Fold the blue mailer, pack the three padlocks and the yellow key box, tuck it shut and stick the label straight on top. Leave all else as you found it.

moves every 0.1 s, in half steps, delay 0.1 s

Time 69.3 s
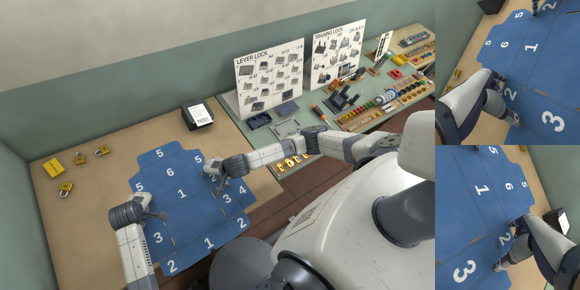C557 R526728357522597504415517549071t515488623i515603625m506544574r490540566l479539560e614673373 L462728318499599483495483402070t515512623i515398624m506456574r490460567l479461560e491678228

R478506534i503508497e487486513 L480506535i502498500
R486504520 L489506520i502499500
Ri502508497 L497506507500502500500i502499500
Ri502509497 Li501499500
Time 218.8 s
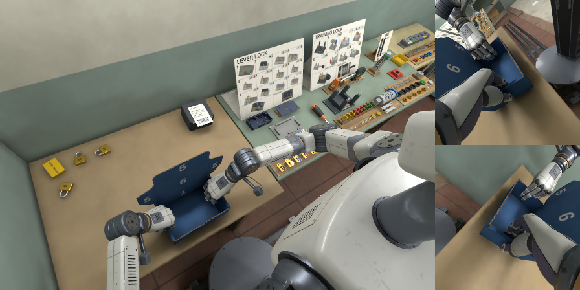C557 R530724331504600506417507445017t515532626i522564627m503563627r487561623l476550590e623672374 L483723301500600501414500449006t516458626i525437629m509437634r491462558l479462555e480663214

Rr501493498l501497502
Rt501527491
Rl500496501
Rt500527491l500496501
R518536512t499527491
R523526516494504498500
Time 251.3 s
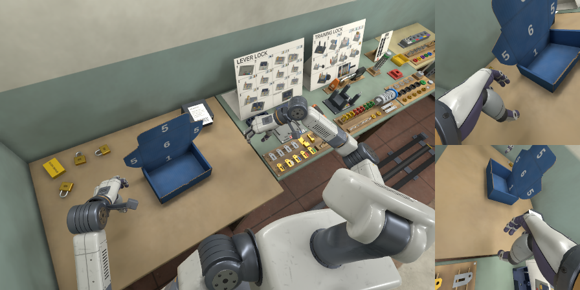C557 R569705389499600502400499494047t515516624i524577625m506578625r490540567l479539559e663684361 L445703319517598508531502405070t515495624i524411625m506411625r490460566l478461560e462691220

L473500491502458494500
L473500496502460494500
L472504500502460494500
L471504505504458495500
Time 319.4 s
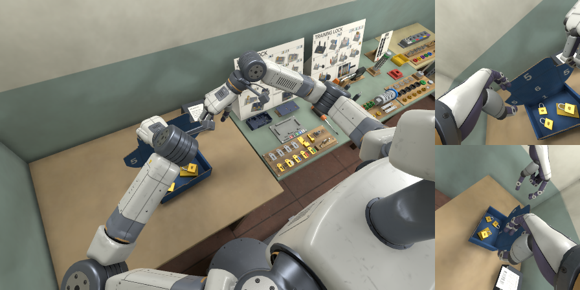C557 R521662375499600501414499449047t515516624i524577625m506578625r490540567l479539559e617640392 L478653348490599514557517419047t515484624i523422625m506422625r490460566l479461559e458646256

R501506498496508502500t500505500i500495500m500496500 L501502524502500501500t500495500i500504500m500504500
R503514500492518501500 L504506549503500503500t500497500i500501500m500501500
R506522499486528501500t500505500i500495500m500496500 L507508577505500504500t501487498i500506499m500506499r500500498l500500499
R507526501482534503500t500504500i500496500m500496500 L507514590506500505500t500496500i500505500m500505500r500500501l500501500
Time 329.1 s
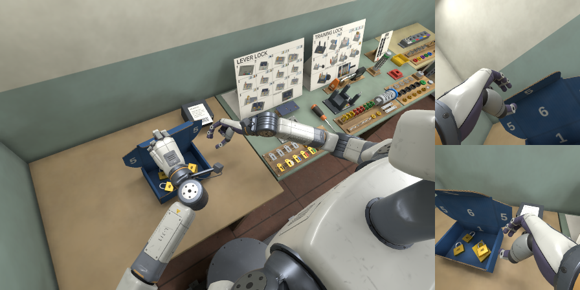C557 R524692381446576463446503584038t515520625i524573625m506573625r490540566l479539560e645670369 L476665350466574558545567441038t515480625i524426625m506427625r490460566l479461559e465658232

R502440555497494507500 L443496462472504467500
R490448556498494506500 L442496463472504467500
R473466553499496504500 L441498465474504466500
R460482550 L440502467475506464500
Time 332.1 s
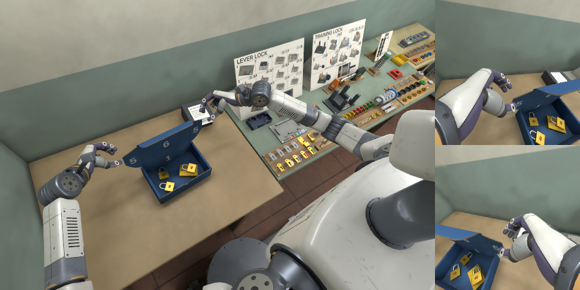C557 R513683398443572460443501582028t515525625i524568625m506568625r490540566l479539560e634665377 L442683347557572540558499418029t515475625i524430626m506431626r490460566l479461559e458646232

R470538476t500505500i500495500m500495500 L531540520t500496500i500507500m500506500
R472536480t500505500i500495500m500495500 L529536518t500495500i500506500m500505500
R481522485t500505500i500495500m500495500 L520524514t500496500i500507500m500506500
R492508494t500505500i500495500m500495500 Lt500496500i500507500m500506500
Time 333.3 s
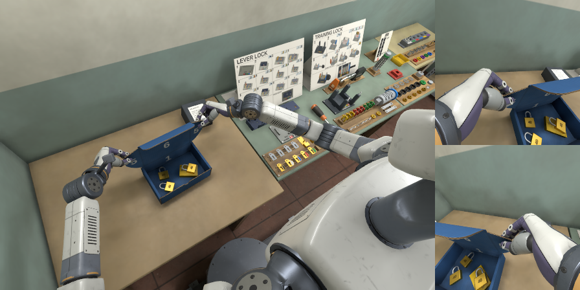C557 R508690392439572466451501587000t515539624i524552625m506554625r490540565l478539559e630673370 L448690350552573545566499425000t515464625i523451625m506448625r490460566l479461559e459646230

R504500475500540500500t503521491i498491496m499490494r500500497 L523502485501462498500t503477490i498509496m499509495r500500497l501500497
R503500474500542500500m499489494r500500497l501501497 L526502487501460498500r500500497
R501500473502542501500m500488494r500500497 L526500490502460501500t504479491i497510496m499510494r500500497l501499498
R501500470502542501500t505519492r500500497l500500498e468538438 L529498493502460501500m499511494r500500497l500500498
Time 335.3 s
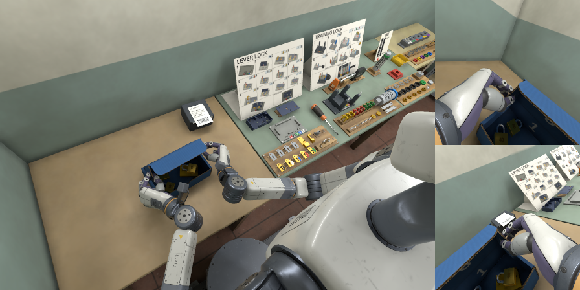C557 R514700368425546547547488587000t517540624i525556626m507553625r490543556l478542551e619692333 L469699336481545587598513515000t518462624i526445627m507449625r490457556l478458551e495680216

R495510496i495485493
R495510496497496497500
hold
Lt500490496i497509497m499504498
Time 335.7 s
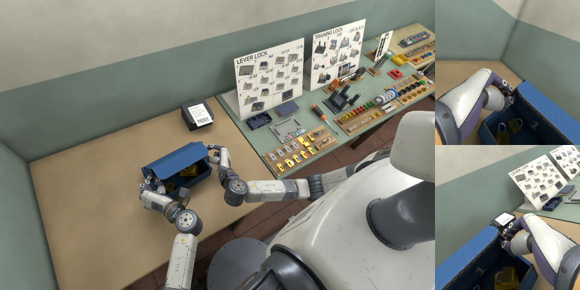C557 R514700368424544547547488587000t517540624i523555625m507553625r490543556l478542551e619692333 L469700336481545587598513515000t518462624i526445627m507449625r490457556l478458551e496680216

L503508503t500499500i500499500m500499500
Lt500502500i500497500m500498500
Rt499519492i499486495 L502506501t500504500i500496500m500496500
L502500494496506499500t499511500i500490499m500487500r500501502l500501501
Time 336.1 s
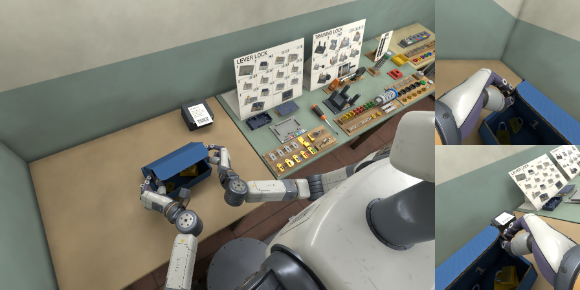C557 R514701368424545547547488587000t517540624i522555625m507553625r490543556l478542551e619692333 L470701336482545587598512514004t518463624i526442627m507447625r490457556l478458551e496680216

L507492482493512499500t498522500i497477496m501477499r500500504l501503503
R494504498 L508488468488520498500t498522500i497474496m500476500r500502506l501502505
R494504498t497519492i496488495m498493496 L508488455483528499500t498513500i498485499r500501503e440426444
L499488453477532500500t499505500i500497501r500500502
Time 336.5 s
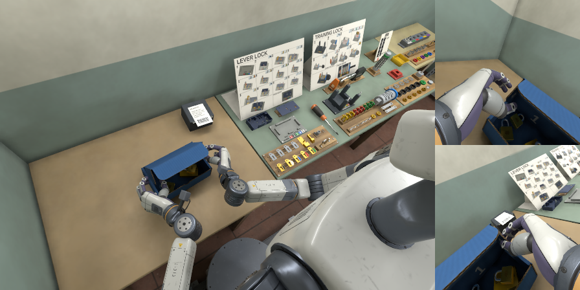C557 R514701368424545547547488587000t518540624i525555626m507552624r490543556l478542551e619692333 L472699332491550586599512504050t516485624i523418624m507423625r490459561l479461555e489672208

Ri496486494 L489482460470528499500r500500502l500500502
L480476471466522498500i500503500
L474472479463518498500r500500502l500500502
L471470482462516500500i500501500r500500502l501500502
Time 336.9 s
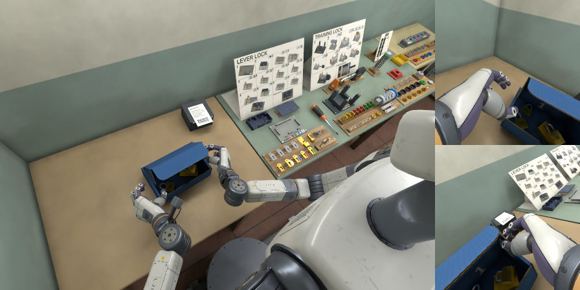C557 R514701368424545547547488587000t518540624i524555626m505552624r490543556l478542551e619692333 L470696324505567574598510484053t515487624i524419625m507419625r490459563l478461557e474654204

L471470482459514500500
Rt496519492i497487495m500494497 L474470484459516500500r500501501
L477470487460518501500r500501501l500500501
L485468496463520501500
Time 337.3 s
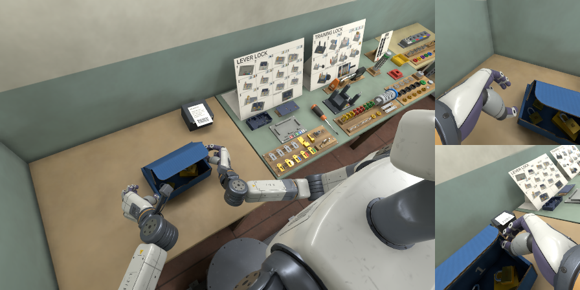C557 R514701368424545547547488587000t517540624i524555626m506552624r490543556l478542551e619692333 L465690320512584553596504472053t515487624i524419625m507419625r490459565l479461559e466642206

L497466510466524504500
L510464526472530503500
L522462536476536504500
L529462541479536506500
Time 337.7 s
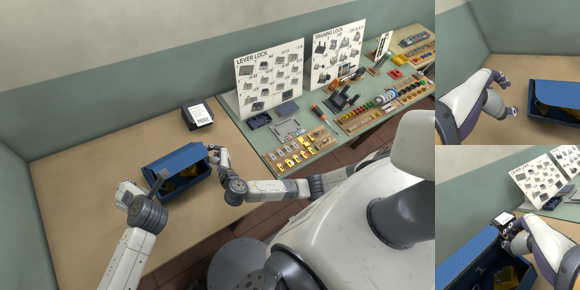C557 R514701368424545547547488587000t517540624i524555626m506552624r490543556l478542551e619692333 L466684321517593531589499455053t515487624i524419625m507419625r490460566l478461560e461641214

L532462544479538506500
Rt495519492i497486494m500494498 L532464546479536504500
L532466549477536502500
L538476559476532501500
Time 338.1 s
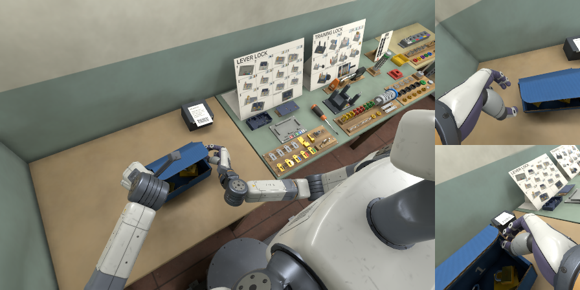C557 R514701368424545547547488587000t517540624i525555626m506552624r490543556l478542551e619692333 L472676329519597513575493434053t515487624i524419625m507419625r490460566l478461560e458644230

L543490571470528499500
L550504581467524496500e505510650
L555510588464522494500e515500656
Rt494519492m500495498 L552518578467518496500
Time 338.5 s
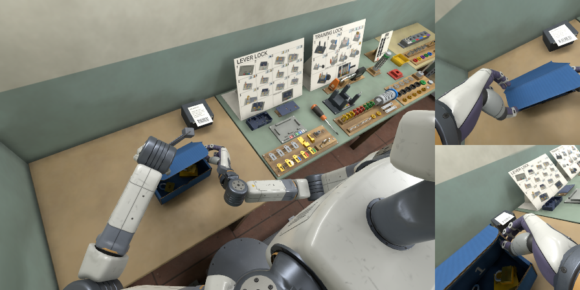C557 R514701368424545547547488587000t518540624i525555626m506552624r490543556l478542551e619693333 L481675342521597489561478424053t515487624i524419625m507419625r490460566l478461560e459646258

L548528562473514499500
L538540533484508500500
L526546503497504503500
L516540487505502504500
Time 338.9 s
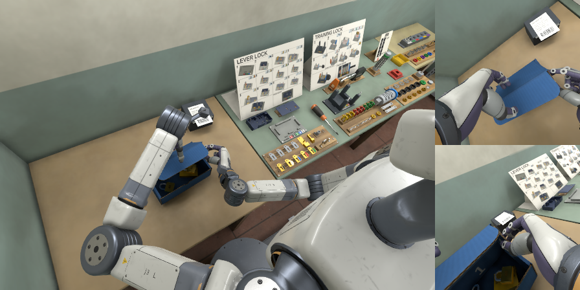C557 R514701368424545547547488587000t517540624i525555626m506552625r490543556l478542551e619692332 L490680352520594471555465424053t515487624i524419625m507419625r490460566l478461560e464648272

L506524487
hold
Lm499501500
Rt493519492
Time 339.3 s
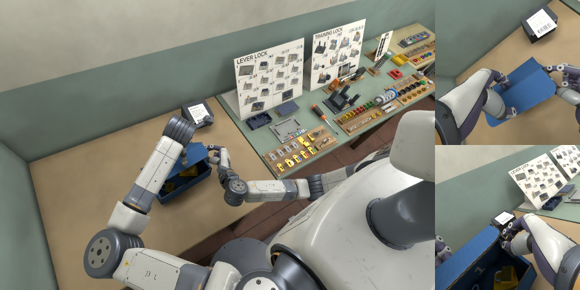C557 R514701368424545547547488587000t517539624i525555625m506552625r490543556l478542551e619692333 L492684351518595474555468423053t515487624i524419625m506419625r490460566l478461560e464650270

Rt495514494i497490496m499497498
Rt498505498i499497499m500499499 Lm500501501
R498502499t500499500i500501500m500501500
R500502497t500497500i501503500m501503500
R501500496t500495500i500505500m500506501
R510494490498488496500t499484500i501512500m500517501r500500503l501498502
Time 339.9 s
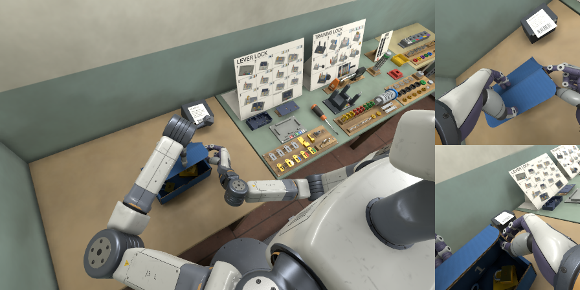C557 R514701368424546546546488588004t517537624i525558626m507554624r490543556l478542551e620692333 L491684351518595474555468423053t515487624i524419625m506419625r490460566l478461560e464650270

R521486484498478493500t499487500i499515499r500499504l501497503
R534486481494468488500t499492500i499509500m500510500r500498507l500499504 L501502498
R539488480493466484500t499498500i499503500r499499504l500499503 Lm499502500
R529496493494464479500r499500504e557478554
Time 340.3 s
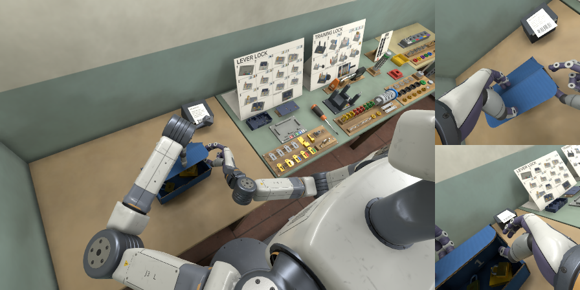C557 R519699364421551533531488594032t516524624i524571625m507570625r490541562l478539555e631691338 L491684351519595474555468423053t515487624i524419625m506418626r490460566l478461560e464650270

R511502506496466479500i500499500r500500502l500500502e537474563
R494508521498466477500r500500502
R486510527497466475500r500500502l501500502
R483510530497466475500l501500502 Lm500502499
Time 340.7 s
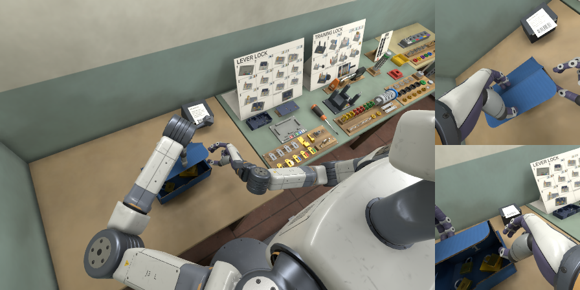C557 R520700365424564513507488599032t515523624i524570625m507570625r490541564l478539557e636685350 L491684351519595473555468423053t515487624i524419625m506419626r490460566l478461560e464650270

R483512530497466475500r500499501
R482512532496466476500r500499501l500500502 Lm501502499
R482512532496466476500l500500501e490454569
R482512529498466477500e484452567
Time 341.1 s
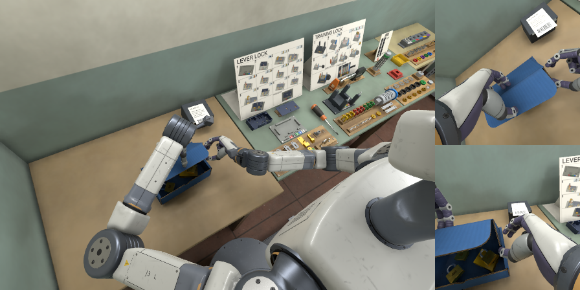C557 R517703370435576495482491598032t515523624i524570625m507570625r490540566l479539559e635678363 L491684351519595473555467423053t515487624i524419625m506419625r490460566l478461560e464650270

R482512529499466476500 L501502498503500503500m500502500
R480512528497466475500 L503508493512498510500
R480514525496468476500 L507516488525498517500
R480526515497476482500 L508522483531498522500
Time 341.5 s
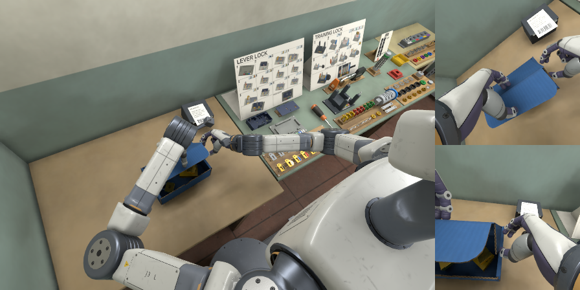C557 R514706375451585480459498591032t515523624i524570625m507570625r490540566l479539560e630669374 L492685350515597479557474422053t515487624i524419625m507420625r490460566l478461560e463651266

R482540503499486489500 L510524485532500524500
R487546497 L507528488532500524500m500500501
R494540498 L503534493534500522500
R498526499 L501542498532500521500m500499501
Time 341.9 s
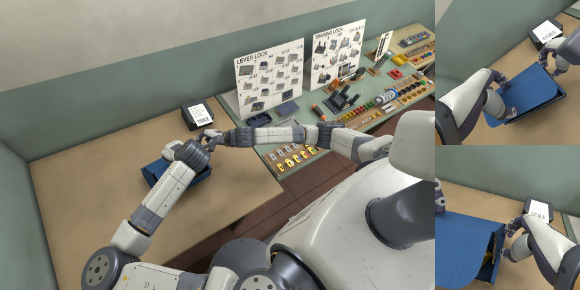C557 R511712376459588476451501587032t516523624i524570625m507570625r490540566l479539560e627669375 L493690349499600500559501419053t515488624i524419625m506420625r490460566l478461560e464656257

Rt499501500 L497552503528500520500e511526460
Rt497500500 L491556511518500512500
R496524499501500498500 L485556516511500506500
Rt496500501 L486554514511500506500t501498500m500500499
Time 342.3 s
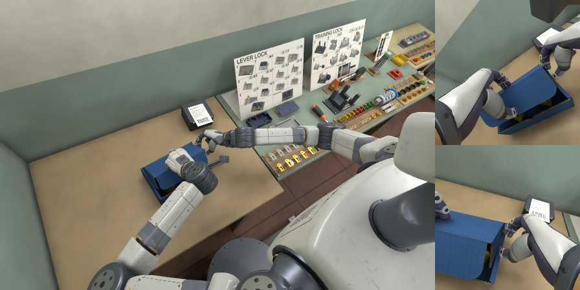C557 R512713377459588475450502587032t517524624i524570625m507570625r490540566l479539560e627668375 L492698349488598516557520420055t514489624i524419625m507420626r490460566l478461560e467660252

L491550508514500511500
Rt495500501 L498544499522500518500t501495500
R497522497 L503538490528500520500t501496500
R502514501 L511528480521500515500t501493500i500503500m500503500r500500499l500500499e516520467
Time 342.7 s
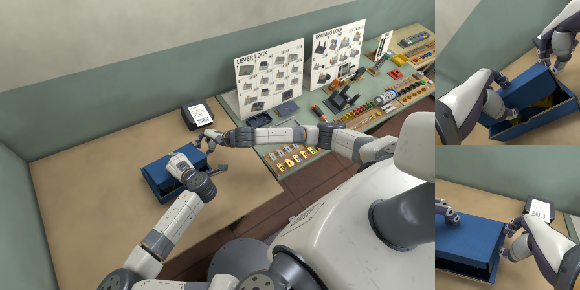C557 R512712376459588474450502586031t517524624i524570625m507570625r490540566l479539560e627668375 L492707350478593529554536424057t515490624i524419625m507419625r490460566l478461560e470666246

R508500506t494500500 L516516474t501491500i500504500m500505500r500500497l501500497
R516482513e518486512 L520508469497500497500
R525462517 L524506468486500489500t500493500i499505500r500500497l501499497
R534450522t501499500 L520512472475500483500m500507499r500500497
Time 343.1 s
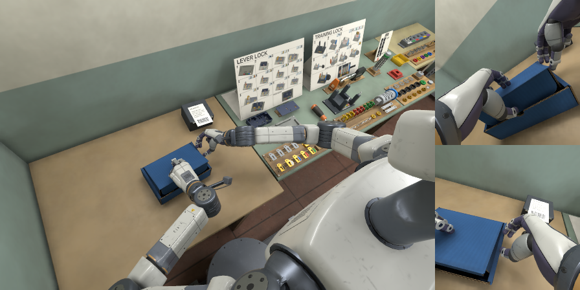C557 R513711378460588475450502587031t512524624i524570625m507570625r490540566l479539560e630666377 L495708345477592532554539425052t515486624i524419625m507418626r490460563l479461557e471667243

R540454527t503499500 L512520482471500479500t500503500i500499500m500501500r500500502l500500502
R537464527 L508530491471500479500r500501503l500500502
R530472524t502500500 L504532495474500481500m499500500
R517484514 L501522498483500489500r500500502l500500502
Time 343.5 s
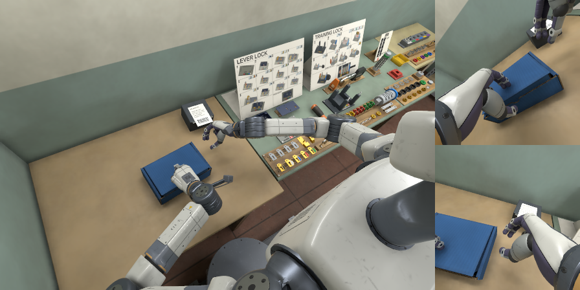C557 R521702383459588476451501587032t514523624i524570625m507570625r490540566l479539560e637661380 L498713341491599513558515420053t515486624i524419625m507417626r490460565l479460558e470666245

L501510498m499502499
Lm500503499
hold
hold
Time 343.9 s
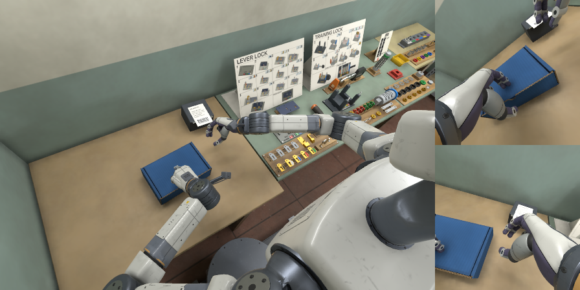C557 R522701384459588476450501587032t515523624i524570625m507570625r490540566l479539560e638660380 L498714341493599510558512419053t515487624i524418625m506419624r490460566l479461559e470665246

R499502504508502499500t501504500i500498500m500499500 L498490499t500495500i500505500m500504501
R499504507518506499500t501508498i499496499m500497499r500500498l500500498 L496474499m500504501e489486504
R501506508528508500500t500503500i500498500m500499500r500500499l501500500 L486454501498508499500i500505500m500504501e476468501
R502506510536508500500t500498500r500500501l500500501 L479448501494520498500t500496500i500505500m500505500
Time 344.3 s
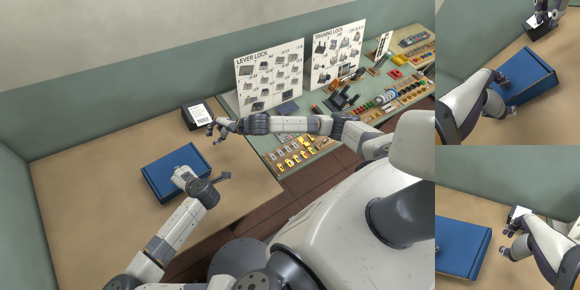C557 R522701386459590487453492588024t515529624i524567625m506568625r490540565l479539559e637662379 L497710341493599509557512418044t515483624i524423625m506424625r490460566l479461559e468663246

R502508510538510500500r500500501l500500501 L468458498493528497500t500496500i500505500m500505500
R500508510538510500500i500501500 L463472498491534495500i500505500m500505500
R501508511538510500500e488524483 L457480499491536495500t499496500i500505500m500505500
R500508513538510500500e487520484 L457482499491538495500t499496500i500505500m500505500
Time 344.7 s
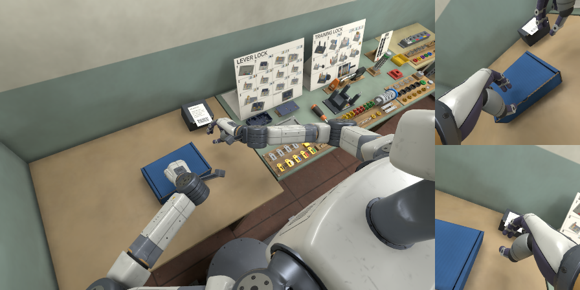C557 R523702389459591509458472586028t515525624i524568625m507569625r490540566l478539560e636667375 L492703340497600505541506409035t516479624i524428625m506429625r490460566l479461559e461652242

R501508514538510500500 L460484499494538495500t500496500i500505500m500505500
R501508511540510501500 L460488499497538497500t500495500i500505500m500505500
R501508511540510501500 L461492497503536497500t500495500i500505500m500505500
R501510511540510499500 L460494496507536498500t500495500i500505500m500505500
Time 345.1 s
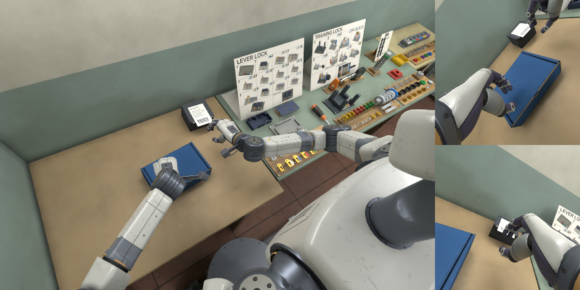C557 R523704392460584536464450578028t515525624i524569625m507569625r490540566l478539560e633672371 L484701340500600502516502401024t515474625i524435625m506435626r490460566l479461559e457643237

R500510513540510499500 L460496496508536499500t500495500i500505500m500505500
R499512514538510500500 L461498497508538499500t500495500i500505500m500505500
R494520523536510500500e472514487 L461498497510538498500t500495500i500505500m500506500
R488526534530508501500 L461498497510536498500t500495500i500506500m500506500
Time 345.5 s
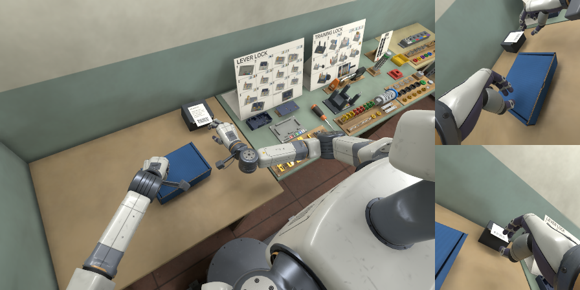C557 R523705396463572559469431565028t515525624i524569625m507569625r490540566l478539560e629675367 L476700340502600507491507401011t515468625i524441626m506442626r490460566l479461559e455637233

R484532539520506501500 L461498497511536499500t500495500i500506500m500506500
R482530535 L463498498511536499500t500495500i500506500m500505500
R488518521 L468498498510532498500t500495500
R497506510 L476496498508524499500t500495500
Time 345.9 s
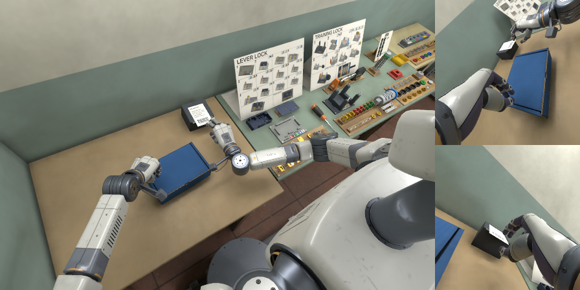C557 R520711403465564568471423557028t515525624i524569625m507569625r490540566l478539560e624676366 L469699339505599513468514406000t515462625i524448626m506449626r490460566l479461559e454635232

L488498498506516499500t500496499i499503499m500502499
L496500499t500491497i499505498m500504498r500500498l500500499
R500500500 L500500500t501487495i498507497m500507496r500500497l500500497e497494503
Lt501492497i499504498m500504498r500500497l501499497
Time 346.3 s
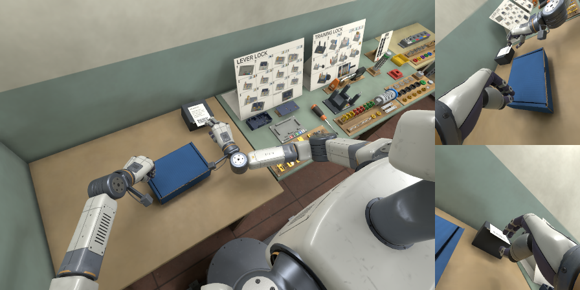C557 R520711404465564568471423557028t515525624i524569625m507569625r490540566l478539560e624676366 L466699339507598516459517410000t515458624i524450625m506450625r490460565l478461559e454635232

Lt500498499i499501499m500501499r500500497
Lt500498499r500500497l500499498
R499500502t500504500i500495500m500495500 Lt500497499r500499498l500500498
R491506511
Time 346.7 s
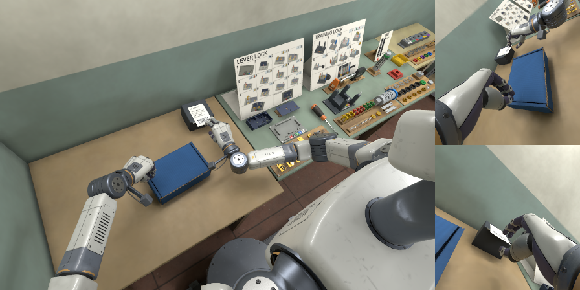C557 R520711404465564568471423557027t515526624i524568625m507568625r490540566l478539560e624676366 L466699339507598516459517410000t515459624i523450625m507450625r490460561l479460555e454635232

R484510523t500504500i500495500m500495500
R480510528t500504500i500495500m500495500
R480508531i500495500m500495500
R483504530t500503500i500495500m500495500
